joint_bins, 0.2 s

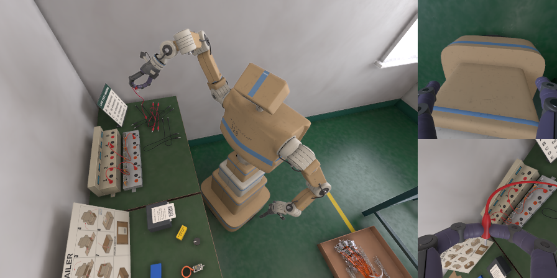R joints 170 26 -129 81 -83 20 -59, 468 -376 1330, 71 -27 -65, -71 -24 -66, 5, tips 0 -12 130, 0 10 130. L joints -32 28 -7 84 -45 -37 -122, 26 314 501, -13 -23 -96, 99 7 -15, 126, tips 0 75 146, 0 -74 147. Torso joints 447. Base. Camera 650 382 1890, -39 -47 -80, -79 61 2

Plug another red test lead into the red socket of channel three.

128 127 129 129 128 127 129 0 128 128 128 128 128 128 128 128 128 128 128 128 128 255 128 128 128 128 128 128 128 128 128 128
